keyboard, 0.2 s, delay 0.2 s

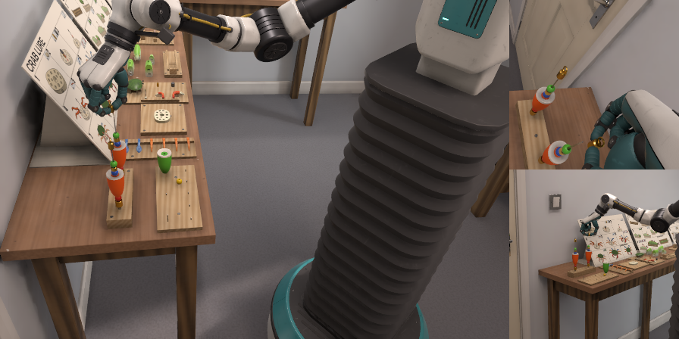R -255 493 768, 0 100 0, -55 0 -83, 1, tips 17 34 106, 19 55 108, 6 44 64, -10 42 57, -22 42 52. Base. Camera 691, 6 62 78, 100 -10 0

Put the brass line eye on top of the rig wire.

> d3 f3 s2 x1
